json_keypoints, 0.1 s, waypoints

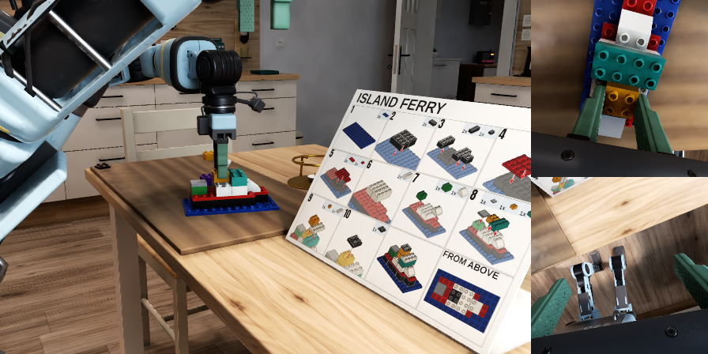R 419 -199 371, 0 0 -100, 0 -100 0, 110. L 469 180 91, 0 -1 -100, -12 -99 1, 30. Base. Camera 190 -823 341, 34 91 -25, 94 -35 0
{"right": {"points": [419.2, -198.9, 490.9, 419.2, -133.8, 370.9, 419.1, -263.8, 370.8]}, "left": {"points": [469.0, 181.0, 210.6, 465.9, 155.2, 90.8, 472.1, 205.3, 90.5]}, "base": [0.0, 0.0, 0.000]}

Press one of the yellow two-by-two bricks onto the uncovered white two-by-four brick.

{"right": {"points": [419.5, -199.0, 490.6, 419.5, -134.0, 370.6, 419.4, -264.0, 370.6]}, "left": {"points": [469.5, 180.2, 208.6, 466.7, 160.7, 88.6, 471.3, 199.8, 88.6]}, "base": [-0.1, 0.0, 0.000]}
